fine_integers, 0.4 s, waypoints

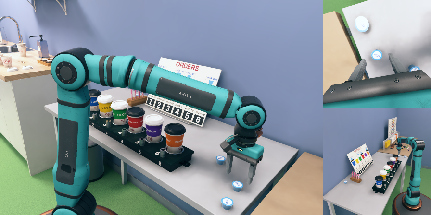R 572 -336 60, 0 1 -100, -39 92 1, 65. Base. Camera 60 -871 572, 37 85 -37, 92 -39 2
57249,-33583,5979,-6262,30785,101,6474,0,0,0

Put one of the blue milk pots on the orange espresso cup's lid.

57448,-33575,1917,-6261,30776,2,6474,-8,11,-1
